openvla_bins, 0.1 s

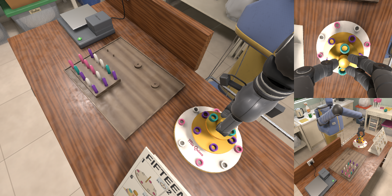R 238 70 439, 1 50 86, 71 -61 35, 18, tips 0 -22 177, 15 20 178, -15 17 177. Camera 594, 0 -50 -86

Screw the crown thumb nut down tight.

128 128 128 129 147 161 2 128 128 128 128 128 128 128 128 128
